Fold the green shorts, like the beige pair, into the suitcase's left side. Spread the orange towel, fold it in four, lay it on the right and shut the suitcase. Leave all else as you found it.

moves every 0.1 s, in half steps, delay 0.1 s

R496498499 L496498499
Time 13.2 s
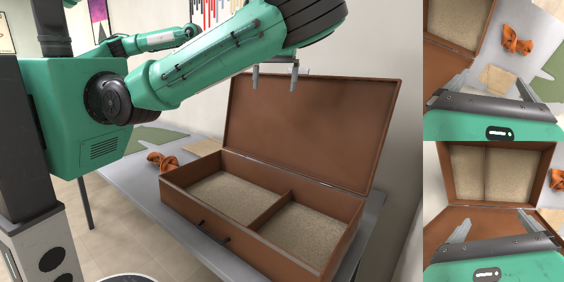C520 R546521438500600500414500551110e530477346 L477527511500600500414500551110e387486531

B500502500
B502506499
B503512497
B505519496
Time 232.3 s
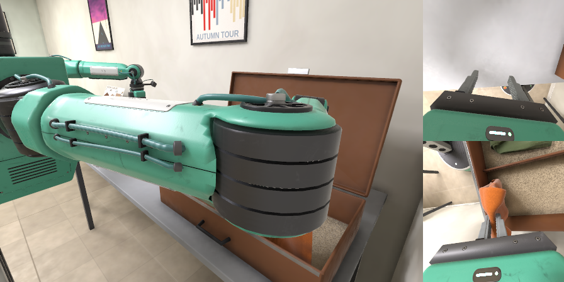C520 R542579367485598485569521569012e507517293 L404567538500600500551500414070e311507529

hold
hold
hold
hold
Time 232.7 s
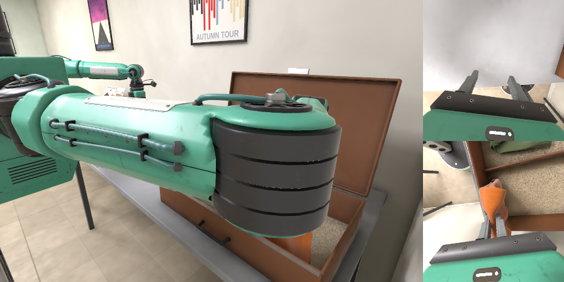C520 R542579367485598485569521569012e507517293 L404567538500600500551500414070e311507529

R496498499
hold
hold
hold
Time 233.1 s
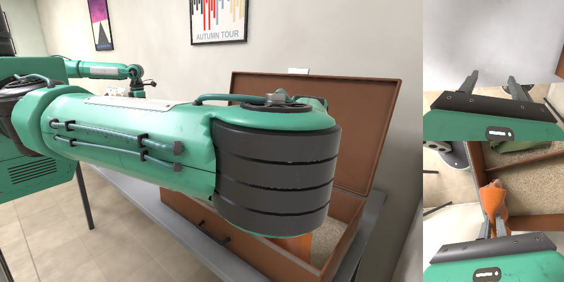C520 R542579367485598485569521569012e507517293 L404567538500600500551500414070e311507529

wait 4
R503498505
R510500510
R517504518498500502500
R521506525497500503500
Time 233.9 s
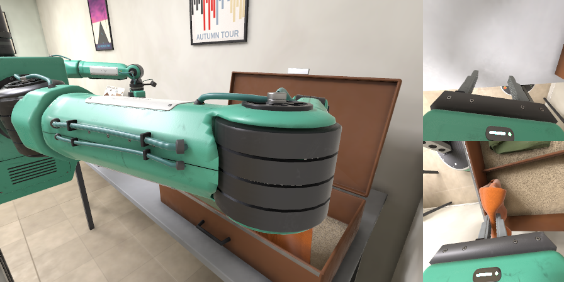C520 R543579368485598485569521569012e508517294 L403567538500600500551500414070e311507529

R525506528497500503500
R528506531497500503500
R530506531
R530506533498500502500
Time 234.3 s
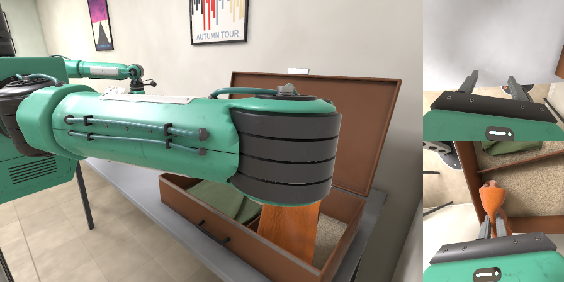C520 R549581374483597484569524569012e513517303 L404567538500600500551500414070e311507529

R530506533e521492556
R530506531498500502500
R530506531
R528510531498500500500
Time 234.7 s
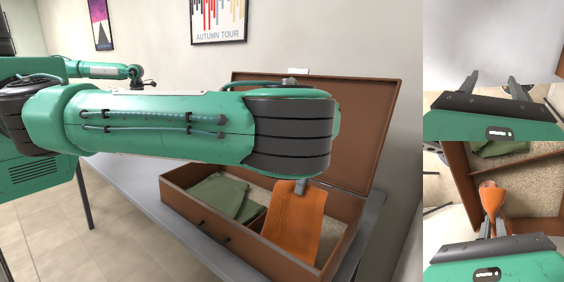C520 R557583382481597482568526568012e518516316 L404567538500600500551500414070e311507529

R528516531
R529518529
R529520529
R527524528
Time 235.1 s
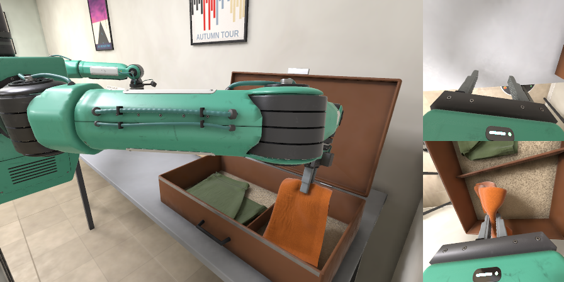C520 R564587389482597482569526568012e520518326 L404567538500600500551500414070e311507529

R525526528
R523526525
R522528523
R520532523500500498500
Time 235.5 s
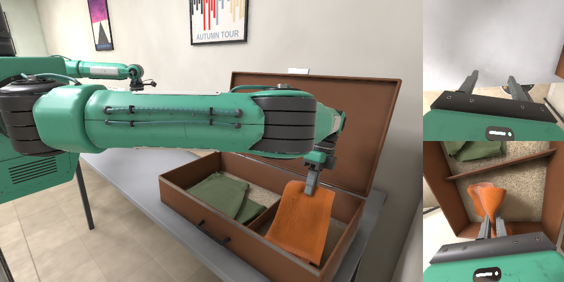C520 R570593395482597482569526568012e521521336 L404567538500600500551500414070e311507529

R520534521
R519536518502498498500
R517538518
R517538518502500498500
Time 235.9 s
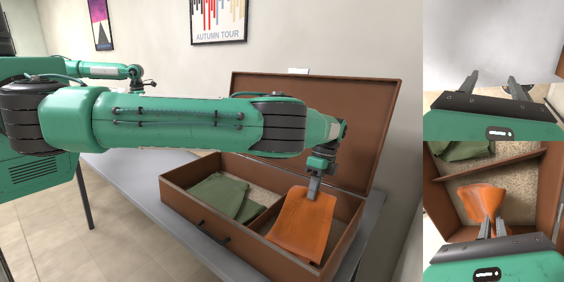C520 R574600399482597482569525568012e522524342 L404567538500600500551500414070e311507529

R515538517503500497500
R513540515503500497500
R512542513503500497500
R510542510503500495500
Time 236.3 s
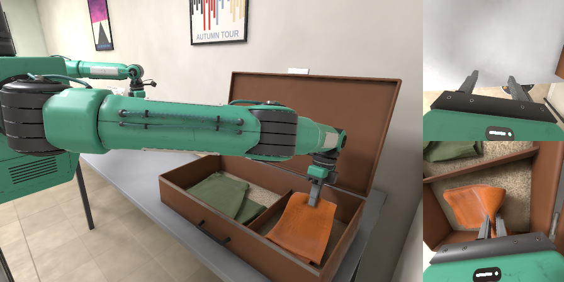C520 R578610403484598485569522569012e521531352 L403567538500600500551500414070e311507529

R506536509503500495500
R505530505503500497500
R503522505503500497500
R502516502503500497500
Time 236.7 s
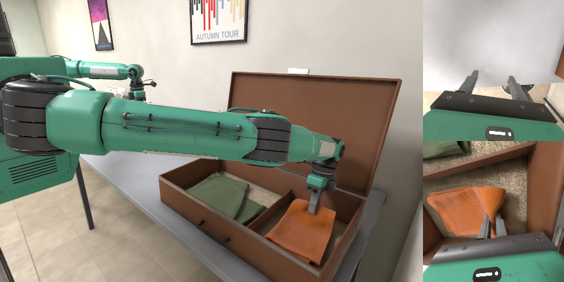C520 R580618405487598487569519569012e520535355 L403567538500600500551500414070e311507529

R500508500
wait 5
R498496498
hold
hold
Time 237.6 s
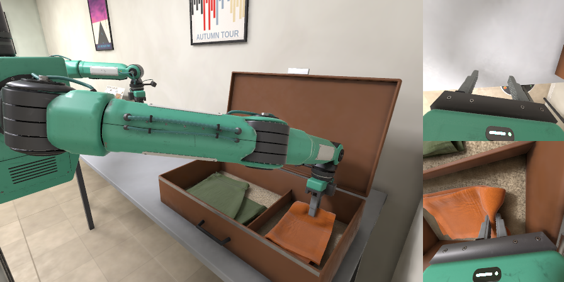C520 R581620406488598487570518570012e520536355 L403567538500600500551500414070e311507529

hold
R498498498502500498512
R500498500505500497517
R500498502505500495500
R502496502508500493504
